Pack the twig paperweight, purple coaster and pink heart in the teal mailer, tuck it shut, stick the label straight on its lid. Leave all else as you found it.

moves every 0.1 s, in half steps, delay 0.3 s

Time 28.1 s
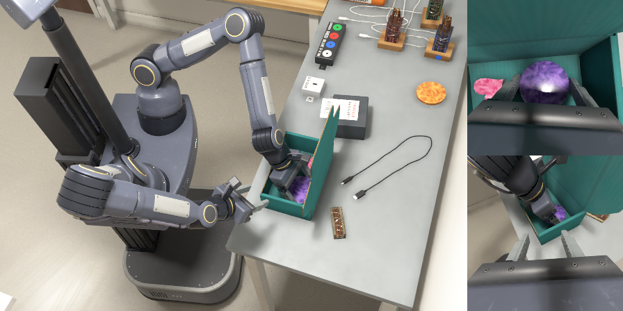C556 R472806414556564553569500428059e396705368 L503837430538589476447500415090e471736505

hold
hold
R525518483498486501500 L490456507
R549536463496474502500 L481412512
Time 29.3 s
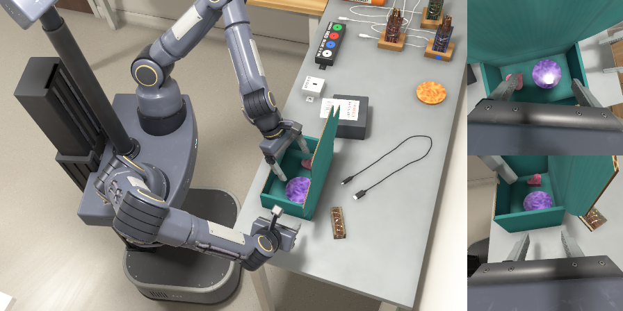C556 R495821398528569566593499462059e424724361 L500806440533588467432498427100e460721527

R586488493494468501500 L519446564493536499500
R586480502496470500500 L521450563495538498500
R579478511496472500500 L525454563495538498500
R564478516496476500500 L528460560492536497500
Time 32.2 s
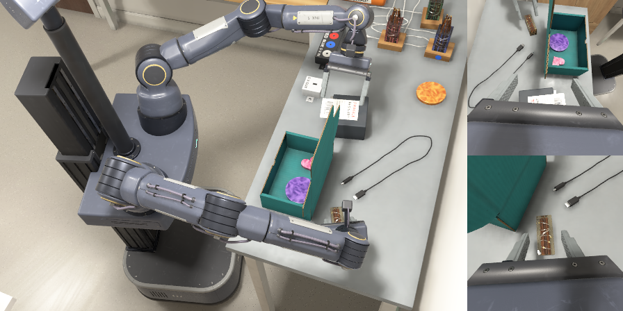C556 R526829401497574567600500504059e456754375 L535791478476577441407500537100e476759538

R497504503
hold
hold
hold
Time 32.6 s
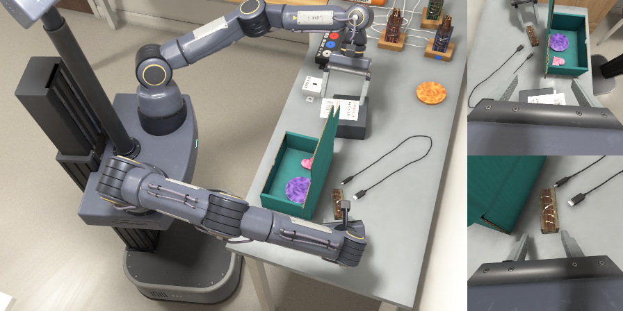C556 R526835405498574567600500503059e457757376 L535791478476577440407500537100e476759538

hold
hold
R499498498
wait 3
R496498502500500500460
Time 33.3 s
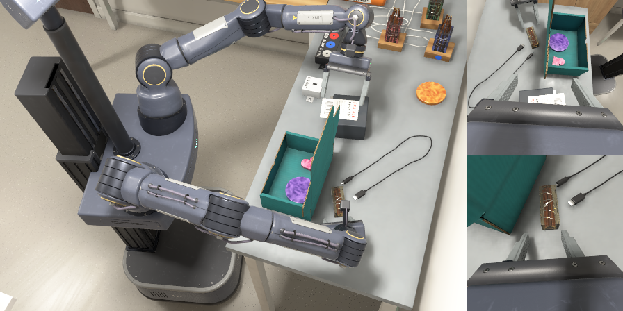C556 R526835404498574567600500503059e457758376 L535791478476577440407500537100e476759538

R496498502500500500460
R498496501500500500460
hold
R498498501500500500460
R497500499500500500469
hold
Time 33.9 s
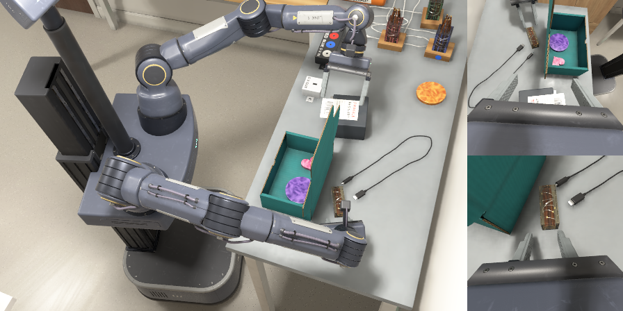C556 R526835404497574567600500503038e457757376 L535791478476577440407500537100e476759538

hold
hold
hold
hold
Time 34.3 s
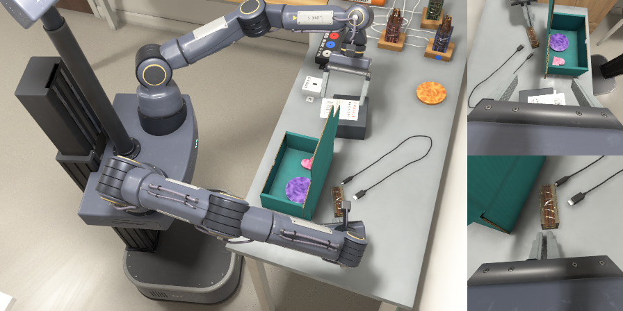C556 R526835404497574567600500503000e457758376 L535791478476577440407500537100e476759538

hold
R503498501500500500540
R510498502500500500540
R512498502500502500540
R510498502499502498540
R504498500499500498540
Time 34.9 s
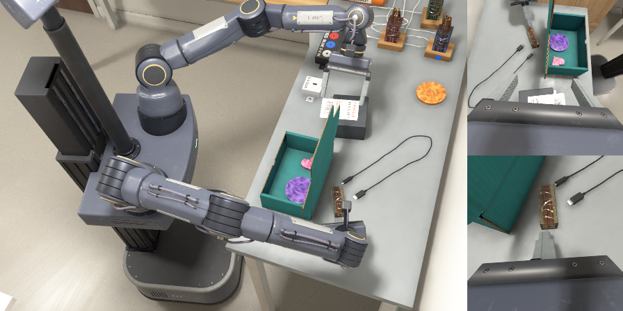C556 R527835404497574567600500503000e457758376 L535791478476577441407500537100e476759538

R500498500500500500540
R498498501500500500533
R496498502
hold
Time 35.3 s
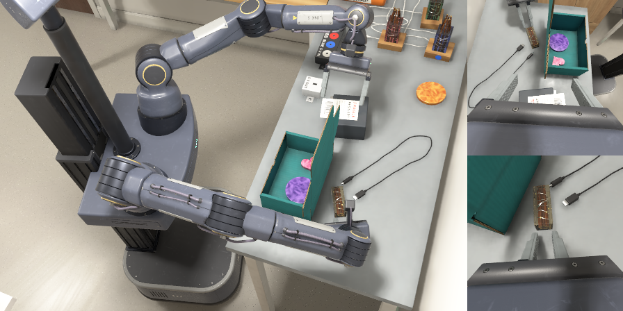C556 R529835404498575567600500503039e459761378 L535791478476577440407500537100e476759538

hold
hold
R498498525
R496498552
R497498563 L496498502
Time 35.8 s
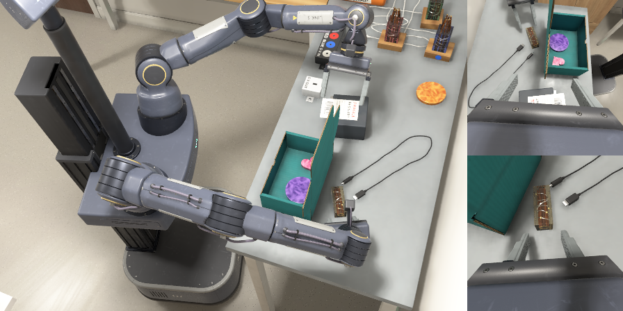C556 R529835404498575567600500503057e459760378 L535791478476577440407500537100e476759538

R496498561
R496498550
R496498537
R497498519
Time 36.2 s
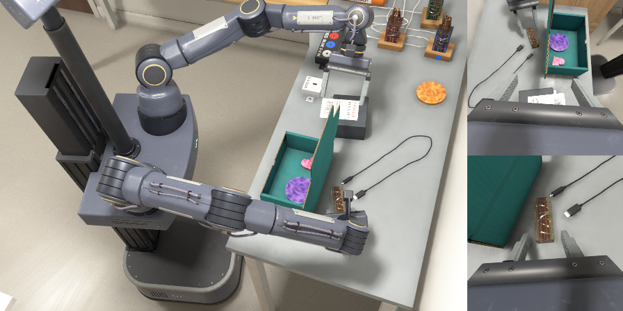C556 R529835415498575567600500503057e459756381 L535791478476577441407500537100e476759538

hold
hold
hold
R497498499500500500460
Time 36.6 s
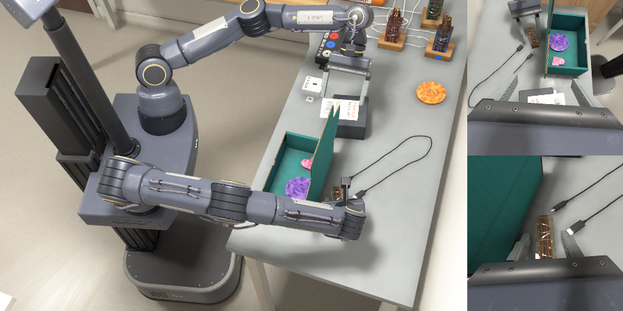C556 R529835421498575566600500503057e460755383 L535791478476577440407500537100e476759538

R497498499500500500460
R498498501500500500460
hold
R498498501502500499460
R497498499502500499461
R497500499500500500500
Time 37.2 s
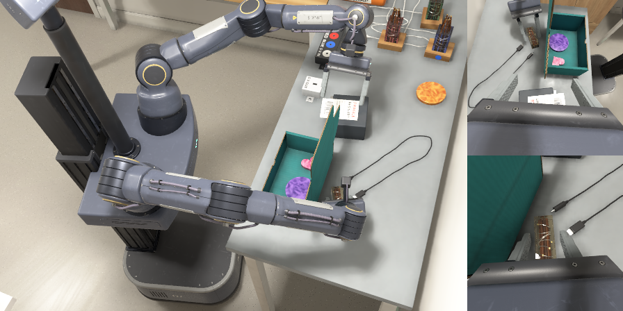C556 R529835421498575567600500503046e460755383 L535791478476577440407500537100e476759538

hold
hold
hold
hold
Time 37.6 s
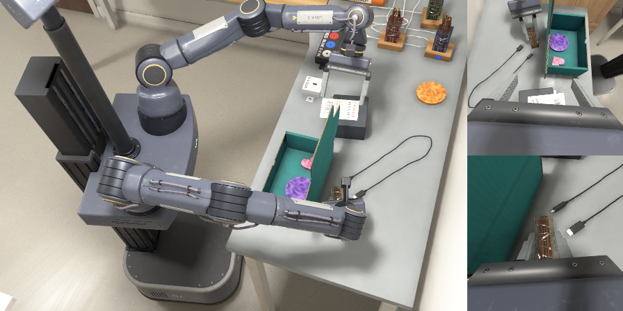C556 R529835421498574567600500503033e460755383 L535791478476577440407500537100e476759538

hold
R498468501502500499500
R498436501506500499500
R496408500513502501500
R494392496520502500500
R493384490524504500500
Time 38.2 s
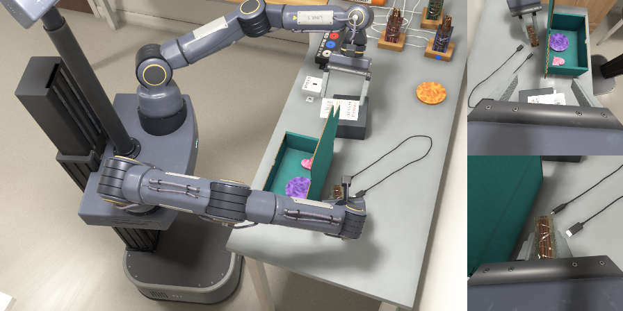C556 R529828421498573568600500503033e458751382 L535791478476577440407500537100e476759538

R490384482526508500500
R486388473528510499500
R482390464528514499500
R476402454526520500500
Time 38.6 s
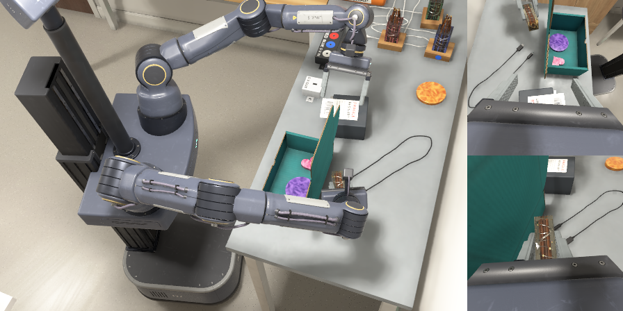C556 R528804419501561579600500499033e452743377 L535791478476577440407500537100e476759538

R469410444525526498500
R462428438523530497500
R458448440518532496500
R454466444512534497500
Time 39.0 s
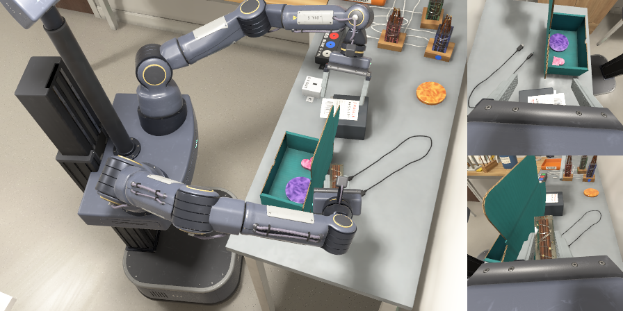C556 R523782409515544589599500484033e440733367 L535791478476577440407500537100e476759538

R450480454507536497500
R445490469504538498500
R443500485498538501500
R441508504495538504500
